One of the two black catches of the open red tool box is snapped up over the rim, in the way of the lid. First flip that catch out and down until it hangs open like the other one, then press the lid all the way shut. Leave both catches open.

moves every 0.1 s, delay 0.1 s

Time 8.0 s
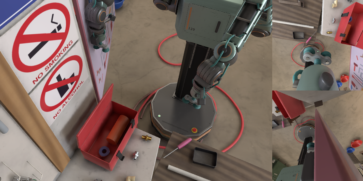C554 R460696448500600500410500543040e518609491 L556708381484599495413488547040e608616438

hold
R501501499
R505506493498500501500
R512514484495500502500e501500500
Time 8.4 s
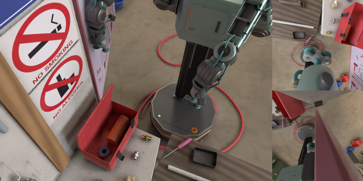C554 R460697448500600500410500543040e518609491 L556708381484599495413488547040e608616438

R520522475492501504500e500499502
R528528469489500505500e501499501
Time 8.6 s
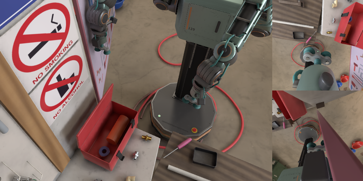C554 R462699445498600496410500544040e518609491 L556708381484599495413488547040e608616438

R536530467487499507500e502499500
R543529468486498510500e503498501
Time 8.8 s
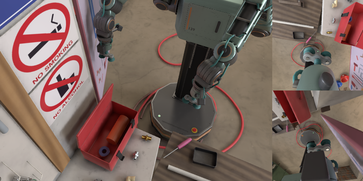C554 R470707437493599487410500543040e518609490 L556708380484599495413488547040e608616438

R547524471486496512500e504498502
R550517476485493514500e504498502
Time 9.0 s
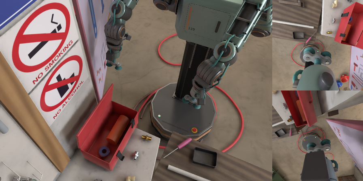C554 R477712432488597479410498543040e519608491 L556708380484599495413488547040e608616438

R550510481485491514500e504498503
R547502486485489514500e504498503
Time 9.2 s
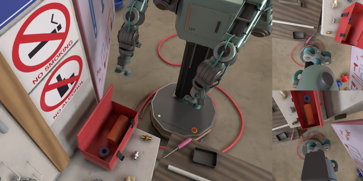C554 R487716427480593468408493539040e520608491 L556708380484599495413488547040e608616438

R542496490485488513500e503498503
R536492493487489511500e503498503
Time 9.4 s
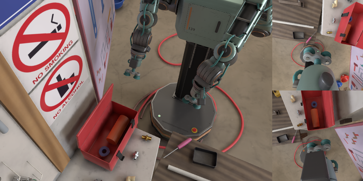C554 R497717424474586457406487532040e521608491 L556708380484599495413488547040e608617438

R527492495490491508500e502499502
R516494497494494505500e501499501
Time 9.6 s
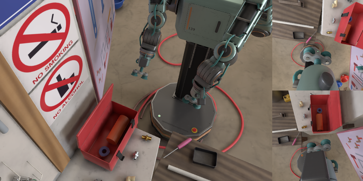C554 R505715422471579446405482526040e521607492 L556708380484599495413488547040e608616438

R507497499497497502500
L500500500
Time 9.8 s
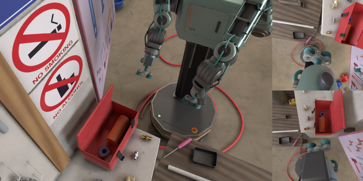C554 R509713421470575441405479522040e522607492 L556708381484599495413488547040e608616438

hold
hold
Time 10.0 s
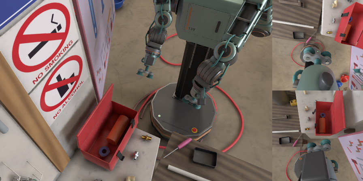C554 R510713421470574440405479521040e522607492 L556708380484599495413488547040e608616438

R499507497
R498515493
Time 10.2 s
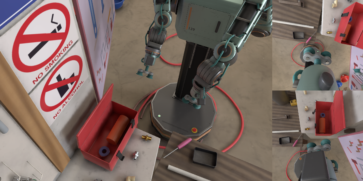C554 R510713421471574440405479521040e522607492 L556708381484599495413488547040e608616438

R495526488
R493535483
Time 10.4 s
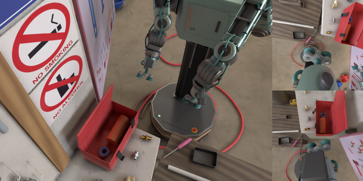C554 R509717420471574440404479521040e521609489 L556708381484599495413488547040e608616438

R491541480
R491543479
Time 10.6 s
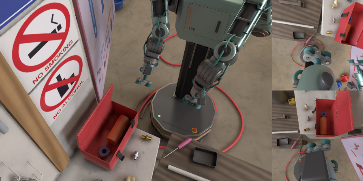C554 R508726416471575440404480521040e520614482 L556708381484599495413488547040e608616438

R490543480
R490541480
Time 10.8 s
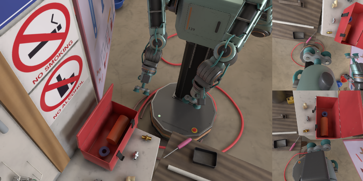C554 R506735411471575440404480521040e517621473 L556708380484599495413488547040e608616438

R489538480
R490534481
